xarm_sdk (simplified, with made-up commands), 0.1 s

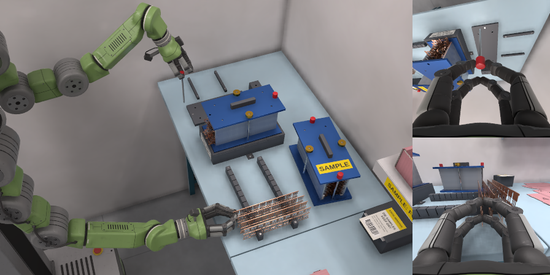R 641 -276 45, 100 -8 -1, -8 -100 0, 0, tips 19 -2 145, 18 8 145, -18 7 145, -18 -3 144. L 654 211 250, 41 -7 -91, 17 99 0, 12, tips 19 12 146, 18 -16 146, -18 -6 146, -18 4 146. Base. Camera 353 -950 1278, 20 62 -76, 94 -33 -3
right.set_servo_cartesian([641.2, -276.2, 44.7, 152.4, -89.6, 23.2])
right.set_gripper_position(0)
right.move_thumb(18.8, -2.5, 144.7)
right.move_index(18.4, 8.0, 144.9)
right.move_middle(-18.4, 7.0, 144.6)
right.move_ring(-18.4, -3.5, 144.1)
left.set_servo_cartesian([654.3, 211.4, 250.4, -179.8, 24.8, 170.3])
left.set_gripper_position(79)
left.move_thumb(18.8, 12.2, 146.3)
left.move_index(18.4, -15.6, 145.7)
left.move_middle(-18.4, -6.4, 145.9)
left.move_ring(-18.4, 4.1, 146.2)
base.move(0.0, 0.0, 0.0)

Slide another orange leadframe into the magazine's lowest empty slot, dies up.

right.set_servo_cartesian([639.2, -275.8, 55.3, 146.0, -89.6, 30.9])
right.move_thumb(18.7, 25.2, 124.9)
right.move_index(18.4, -31.6, 115.0)
right.move_middle(-18.4, -31.6, 115.2)
right.move_ring(-18.4, 32.9, 116.0)
left.set_servo_cartesian([654.1, 211.3, 250.6, -179.8, 24.8, 170.3])
left.set_gripper_position(0)
left.move_thumb(18.7, -0.8, 140.3)
left.move_index(17.4, 3.2, 137.8)
left.move_middle(-18.4, 12.0, 136.5)
left.move_ring(-18.4, -15.2, 135.6)
base.move(0.1, 0.0, 0.0)
